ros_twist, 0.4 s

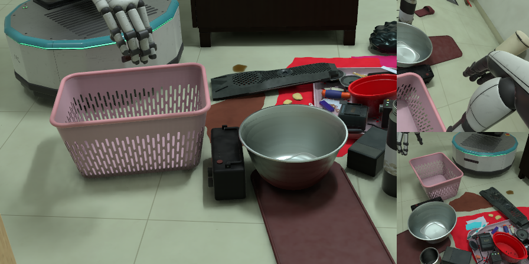R 706 -242 413, 0 0 -100, 100 0 0, 136, tips 21 -15 175, 30 148 177, 6 149 178, -18 150 173, -40 147 146. Camera 1921 -901 999, -70 48 -53, 60 79 -7

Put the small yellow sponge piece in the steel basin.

twist: {linear: {x: -0.001, y: -0.001, z: -0.109}, angular: {x: 0.00, y: 0.00, z: 0.00}}
gripper: {position: 0.136}
thumb: {thumb_x: 0.000, thumb_y: 0.000, thumb_z: 0.000}
index: {index_x: 0.000, index_y: 0.000, index_z: 0.000}
middle: {middle_x: 0.000, middle_y: 0.000, middle_z: 0.000}
ring: {ring_x: 0.000, ring_y: 0.000, ring_z: 0.000}
little: {little_x: 0.000, little_y: 0.000, little_z: 0.000}
